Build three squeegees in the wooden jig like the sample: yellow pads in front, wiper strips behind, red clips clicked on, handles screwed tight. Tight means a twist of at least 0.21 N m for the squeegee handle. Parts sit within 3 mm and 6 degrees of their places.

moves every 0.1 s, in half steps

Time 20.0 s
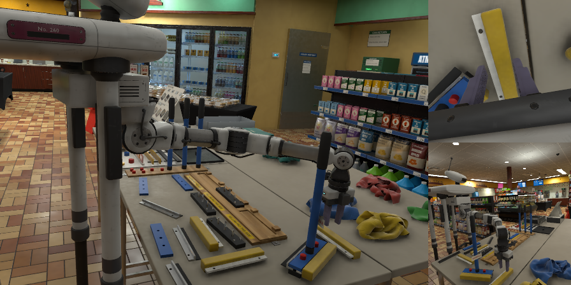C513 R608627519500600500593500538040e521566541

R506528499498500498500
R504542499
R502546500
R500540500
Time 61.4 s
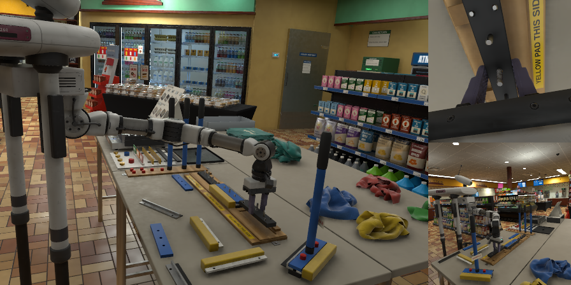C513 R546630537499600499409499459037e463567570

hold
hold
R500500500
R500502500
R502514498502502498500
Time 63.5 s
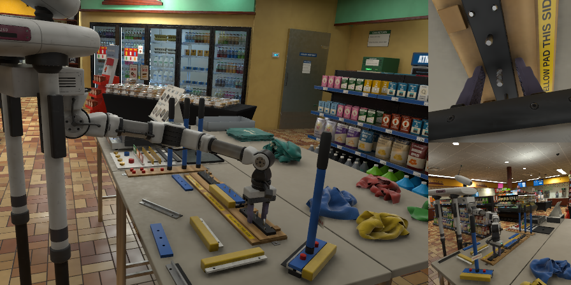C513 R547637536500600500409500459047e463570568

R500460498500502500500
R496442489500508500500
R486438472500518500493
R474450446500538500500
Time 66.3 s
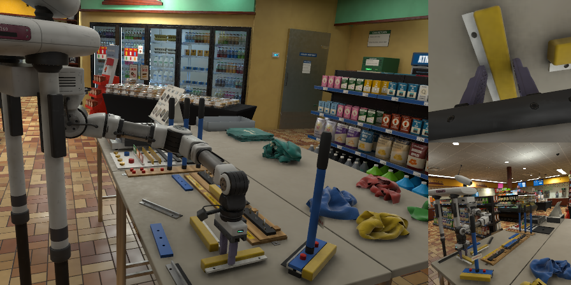C513 R518637472500600499456501590040e470570548

R500506500
hold
R500502502500500500460
hold
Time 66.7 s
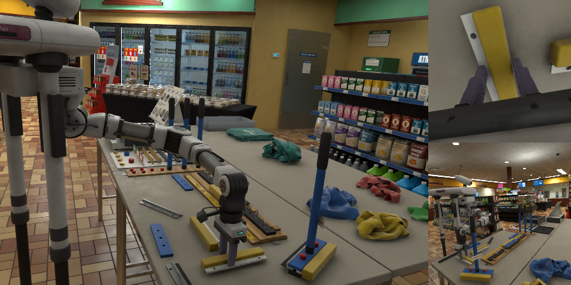C513 R518638472500600499456501590040e470571548

hold
hold
R500502500
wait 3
R500484500
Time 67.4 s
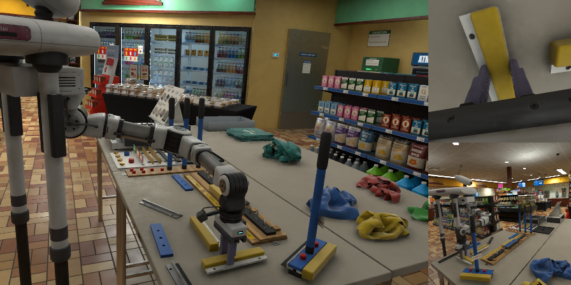C513 R518638472500600499456501590031e470571548

R500464500
R503442505500496500500
R506432513500488500500
R515430535502472500500e499472522
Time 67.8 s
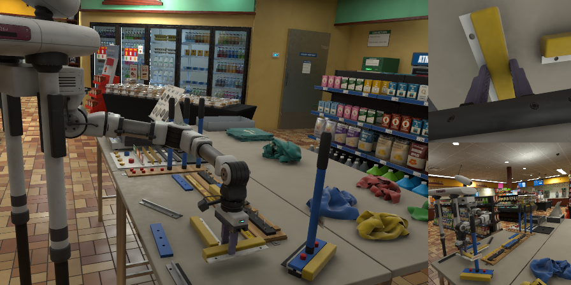C513 R518628473500600499453501588031e470566550

R522438554500456500500
R528458569500446500500
R529476575500442500500
R529492575502440502500
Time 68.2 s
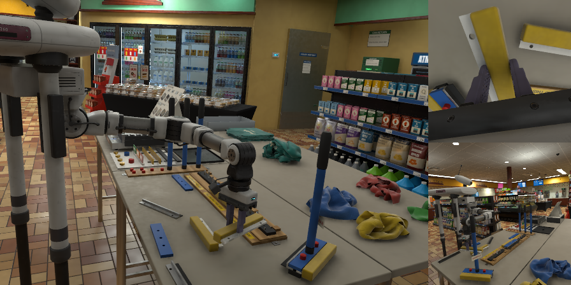C513 R523619486500600499425501567031e469562558

R531498575502438500500
R531502575502438500500
R529502575500440500500
R529500575500440500500
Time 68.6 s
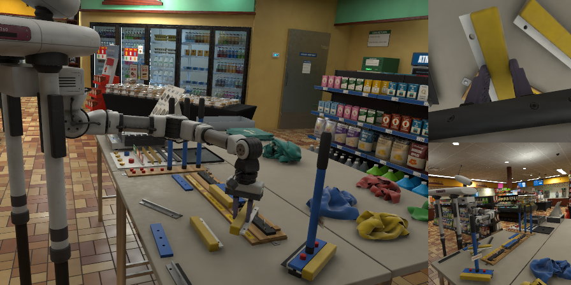C513 R529619501499600499404500529031e466562565

R529500577502440498500
R529502575502440498500
R529506575500440500500
R528510569500444500500
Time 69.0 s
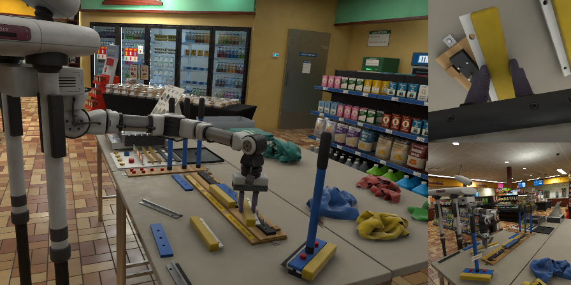C513 R535619517500600499401500486031e463562571

R525516560502452500500e492516511
R518524543502464500500e493520507
R510528528500476500500e495518505
R504520513
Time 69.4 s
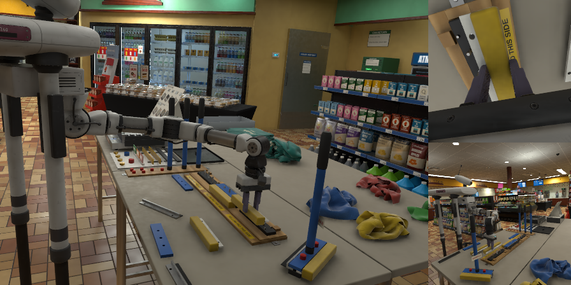C513 R539623527499600499408499460031e462565573

R501508504500496498500
hold
hold
R508514501502502500500
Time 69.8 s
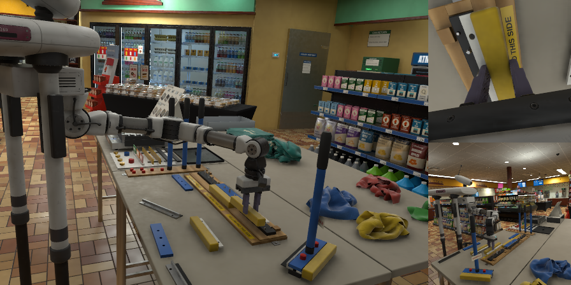C513 R539625527500600499409500458031e461566573

R514530500
R510538499
R504532501500502500500
R500524500
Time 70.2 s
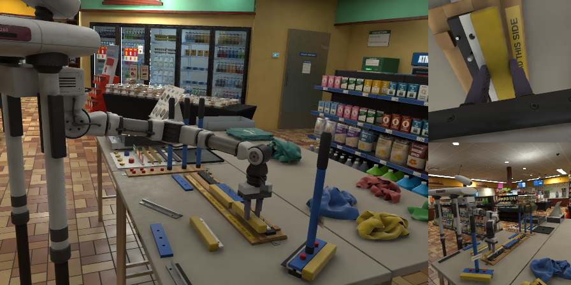C513 R541631527500600500409500459031e462568571

R500520498
hold
hold
hold
R500500502500500500510
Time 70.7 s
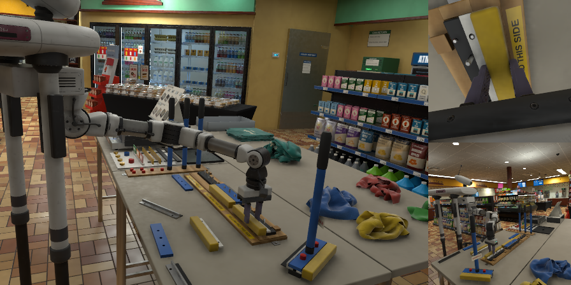C513 R541633527501600500409500460031e462569570

hold
R500498500
hold
hold
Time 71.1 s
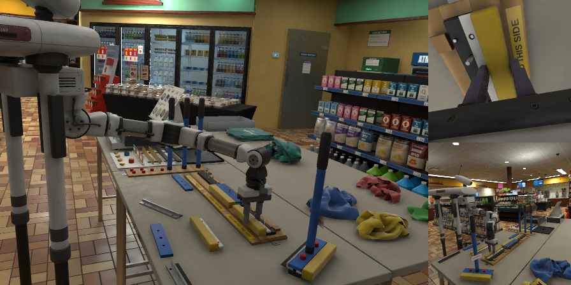C513 R541633527501600500409500460041e462569571

R500500500
hold
R500498500
R500482500
R497464495500500500473
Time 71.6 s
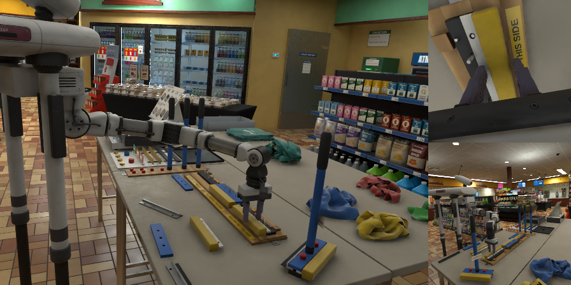C513 R541631527501600500409500460041e462569571

R485454476
R473456451
R458468429
R448480413500498502500
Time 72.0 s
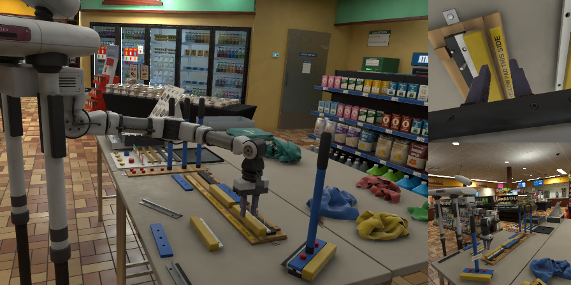C513 R534623516501600500409501460022e463565571

R443492405
R444496403500498500500
R443500405
R443500405e516510462
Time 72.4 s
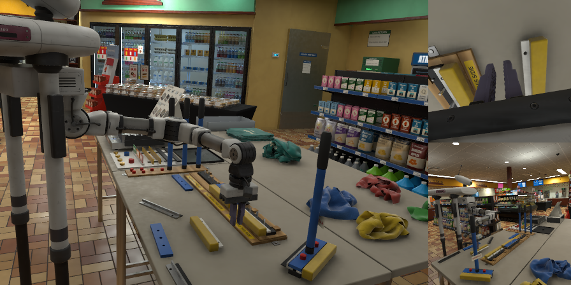C513 R523622497501600500409501458014e465565566

R444500403500498502500
R444500403
R445500405
R443500405
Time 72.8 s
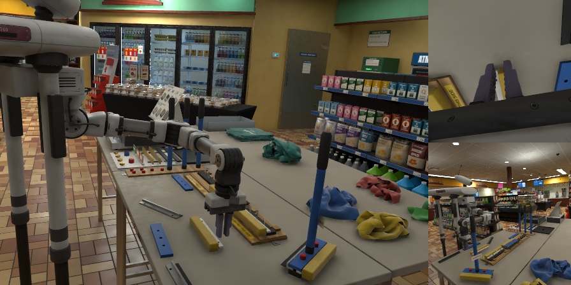C513 R512622477500600500409500458014e468566557

R443500405500498500500
R443500405
R443500405
R445502405e508510430
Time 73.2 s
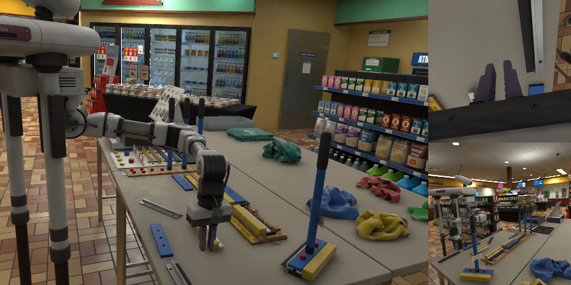C513 R500622457500600500410500457014e471566544

R448506411
R455510423500498500500
R466516442
R476518460
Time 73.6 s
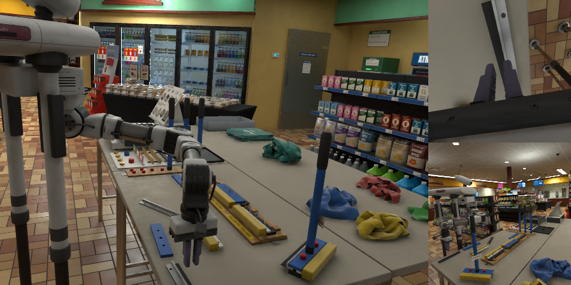C513 R492625443500600500410500456014e472568531

R489514480
hold
hold
hold
R500518498
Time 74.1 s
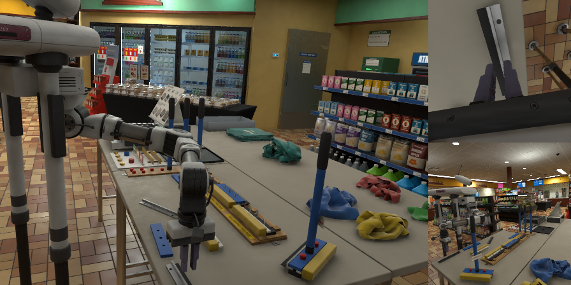C513 R491626441500600500410500456014e472569528

R501536496
R501554496
R503558496498500498500
R500552498
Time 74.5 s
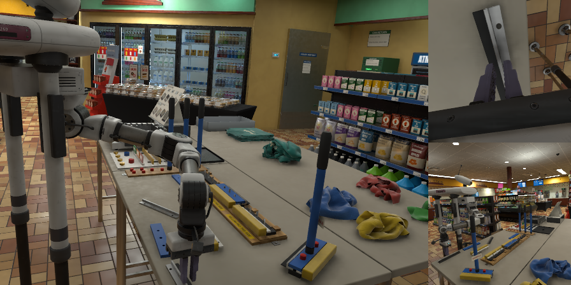C513 R492635440500600500410500456014e471573527

R500536500
R500520500
R500508500
hold
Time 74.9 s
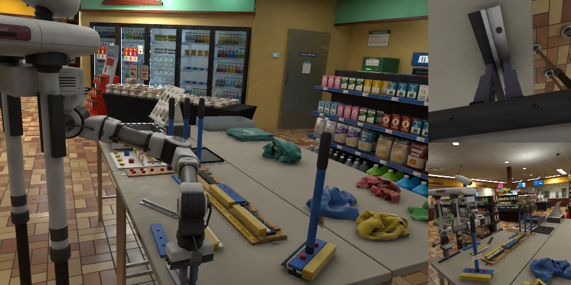C513 R492641440500600500410500456014e471575527

R500498500500500500486
hold
hold
hold
hold
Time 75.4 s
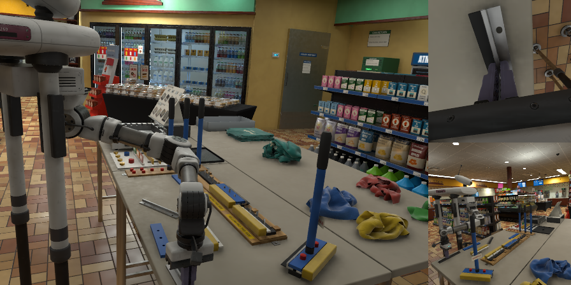C513 R492640440500600500410500456005e471575527

hold
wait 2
R500480500
R502458502
R507434509
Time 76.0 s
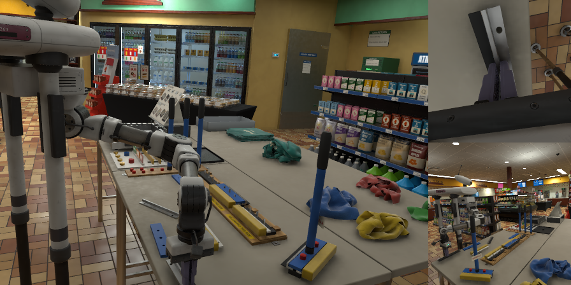C513 R492635440501600499410500456005e471573528

R517426523
R535430550
R550446574e501478559
R563466590e496492570
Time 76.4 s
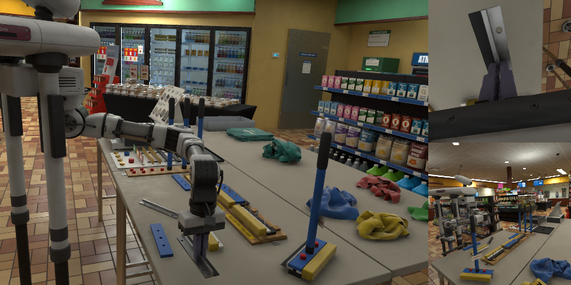C513 R499622452501600499410500456005e472567536

R567484595e494492566
R569496597e490494567
R568500599500502500500
R568500599
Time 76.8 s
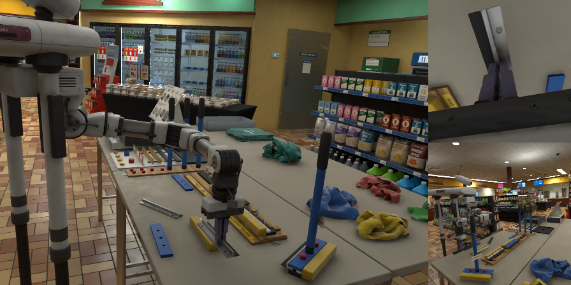C513 R513621472500600499410500457005e470566550

R569500597502502500500
R569500597
R568500599
R568500599500500500500
